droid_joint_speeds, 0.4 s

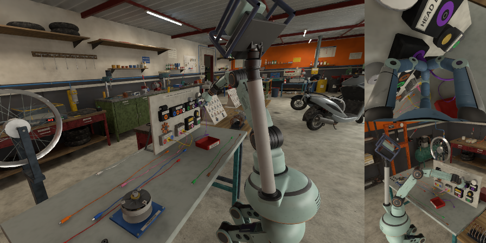R joints 41 23 75 -126 -52 -75, 597 -311 1051, 71 12 -69, -68 -12 -72, 1, tips 0 -4 130, 8 6 133, -10 6 133. Torso joints 142. Base. Camera -240 876 1333, 63 -72 -28, -76 -65 -5

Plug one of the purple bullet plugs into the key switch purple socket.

[0.03, -0.06, 0.11, 0.05, 0.00, -0.08, 1.00, 0.000, 0.000, 0.000, 0.000, 0.000, 0.000, 0.000, 0.000, 0.000, 0.000, 0.000, 0.000, 0.000]
